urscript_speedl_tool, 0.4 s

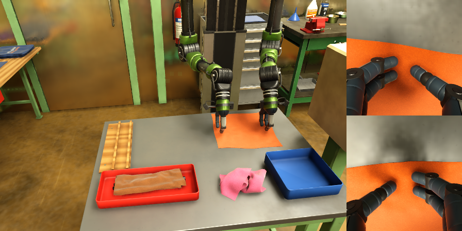R 193 693 962, 0 100 2, -2 -2 100, 22, tips 0 -20 145, 12 19 146, -12 19 147. L 399 693 966, 0 100 2, 2 2 -100, 17, tips 0 17 144, 12 -17 146, -12 -17 146. Base. Camera 1560, -2 54 84, 100 4 0

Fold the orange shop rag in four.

speedl(in_tool([0.001, 0.001, 0.002, -0.10, -0.01, 0.00]), a=5) # right
rq_move(255) # right
set_thumb([0.000, 0.052, -0.024]) # right
set_index([0.000, -0.041, -0.016]) # right
set_middle([0.000, -0.040, -0.016]) # right
speedl(in_tool([-0.001, 0.000, 0.001, 0.09, -0.01, 0.00]), a=5) # left
rq_move(255) # left
set_thumb([0.000, -0.038, -0.013]) # left
set_index([0.000, 0.026, -0.011]) # left
set_middle([0.000, 0.029, -0.011]) # left
set_base([0.000, 0.000, 0.000])
